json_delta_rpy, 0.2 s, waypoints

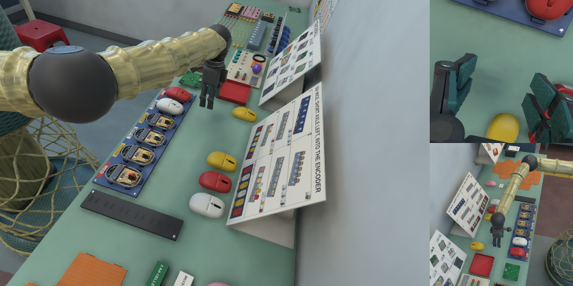R 708 307 73, 0 1 -100, 3 100 1, 71. Camera 837 -395 632, -7 66 -75, 96 25 13

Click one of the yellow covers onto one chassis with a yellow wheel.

{"arm": {"position": {"x": 49.9, "y": 17.2, "z": -0.2}, "rotation": {"roll": 0.0, "pitch": -0.9, "yaw": 0.0}}}
